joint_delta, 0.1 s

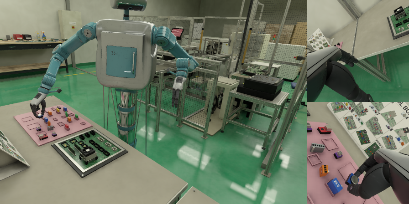R joints -14 59 -20 97 15 -33 56, 356 -447 57, 3 -1 -100, 98 -20 3, 11, tips 15 29 124, 15 65 125, 6 45 62. L joints -44 37 33 144 41 -67 14, 256 376 229, 0 0 -100, -100 0 0, 96, tips 15 12 123, 21 -106 124, 4 -106 125. Torso joints 505. Base. Camera 1259 428 622, -91 -16 -38, -20 98 6

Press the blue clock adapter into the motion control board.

R576500418502543520413489t501512497i502490497m500500500 L500500500500501501500500
